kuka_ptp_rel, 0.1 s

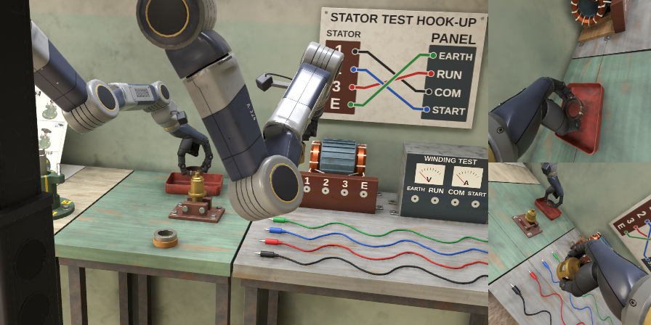R joints 76 31 -60 108 -128 90 150, 437 -286 207, 0 0 -100, 84 55 0, 40, tips 14 18 124, 23 73 125, 7 73 126, -10 43 56, -22 42 51. L joints -24 48 45 42 -6 -53 -47, 660 72 61, 0 0 -100, -85 52 0, 45, tips 15 -14 124, 24 -75 125, 6 -75 126, -10 -43 56, -22 -42 51. Torso joints 687. Base. Camera -718 -680 548, 88 39 -28, 41 -91 3

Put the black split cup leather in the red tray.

R: GRIP(24.7)
L: PTP_REL {A1 0.80, A2 0.28, A3 -0.15, A4 -2.27, A5 0.06, A6 1.68, A7 -0.34}
L: GRIP(30.7)
